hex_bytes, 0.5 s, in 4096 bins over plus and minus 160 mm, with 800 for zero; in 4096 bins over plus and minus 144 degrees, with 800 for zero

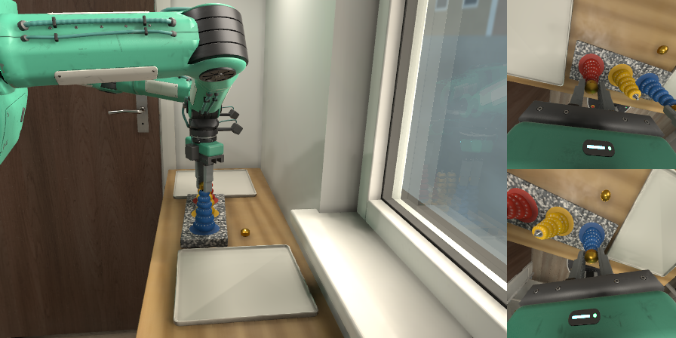R -119 367 1010, -1 100 1, 63 1 -78, 24. L -137 365 1209, 0 100 0, 22 0 -98, 25. Base. Camera 516, 1 30 95, 100 -2 0

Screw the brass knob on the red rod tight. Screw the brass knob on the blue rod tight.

7F88067F37FD8006B9A8B7FF8067F58018036BFAE7800800800
